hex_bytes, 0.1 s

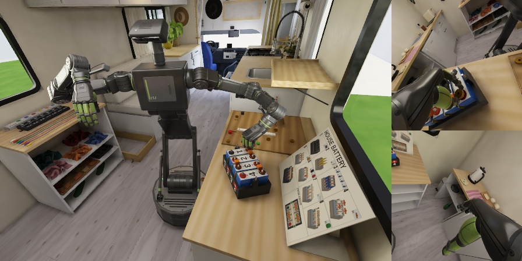R -446 344 658, -1 100 0, 33 0 -95, 96, tips 15 -12 123, 21 106 124, 4 106 125, -13 107 122, -28 104 102. L 231 593 703, 0 100 -1, 99 1 17, 2, tips 3 -34 124, 28 -58 126, 7 -44 69, -10 -42 62, -21 -40 56. Base. Camera 726, -4 56 83, 100 7 0

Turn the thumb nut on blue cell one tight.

800800800800800800000800800800800800800800800800800800800800800800800800800800800800F467FD81280180D7F7801800800800800800800800800800800800800
